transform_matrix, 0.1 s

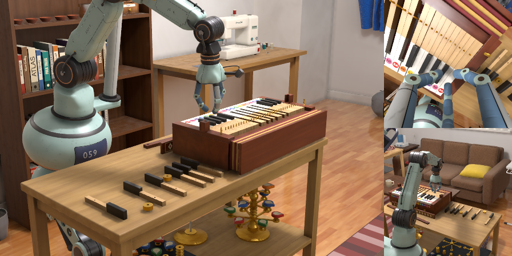R 498 146 171, -2 10 -99, 4 -99 -10, 24, tips 0 -20 147, 17 10 146, -17 10 146. Base. Camera 1543 -1056 602, -66 69 -30, 73 69 -1
matrix: 0.999 0.036 -0.025 0.498 0.038 -0.994 0.100 0.146 -0.021 -0.101 -0.995 0.171; gripper: 0.024; thumb: 0.000 -0.020 0.147; index: 0.017 0.010 0.146; middle: -0.017 0.010 0.146
base: 0.000 0.000 0.000

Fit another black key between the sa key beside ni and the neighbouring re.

matrix: 0.999 0.049 -0.019 0.507 0.052 -0.983 0.178 0.088 -0.010 -0.178 -0.984 0.173; gripper: 0.025; thumb: 0.000 -0.021 0.147; index: 0.018 0.010 0.147; middle: -0.018 0.010 0.147
